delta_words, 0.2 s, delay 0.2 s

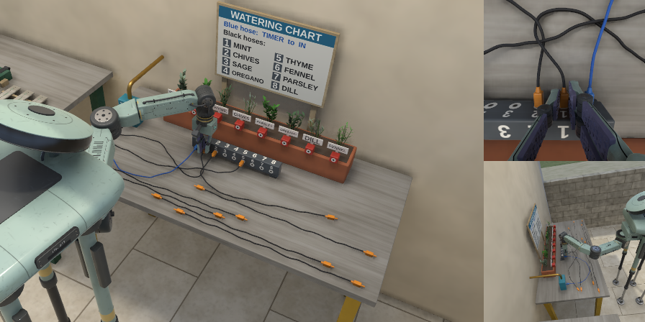R -69 1267 1451, 0 100 0, -91 0 41, 13. Base. Camera 1320, 4 67 74, 100 -6 0

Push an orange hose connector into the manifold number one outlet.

R near 1 tipaway 0 open 13
